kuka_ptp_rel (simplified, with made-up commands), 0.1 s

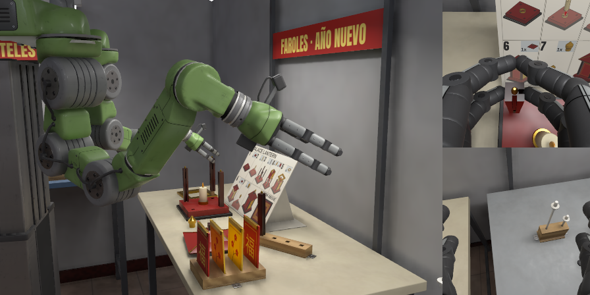R joints 46 -17 80 74 72 -106 94, 545 -448 438, 87 0 -50, 0 -100 1, 126, tips 18 -74 147, 18 74 147, -18 74 147, -18 -74 147. L joints 61 4 57 43 64 -87 62, 504 647 228, 75 11 -65, 15 -99 0, 0, tips 18 6 146, 18 -7 146, -18 -18 147, -18 15 146. Torso joints 784. Base. Camera 267 -1170 576, 15 98 -17, 99 -15 -2

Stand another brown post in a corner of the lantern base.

L: PTP_REL {A1 0.04, A2 -0.25, A3 0.03, A4 0.15, A5 0.02, A6 0.03, A7 -0.09}
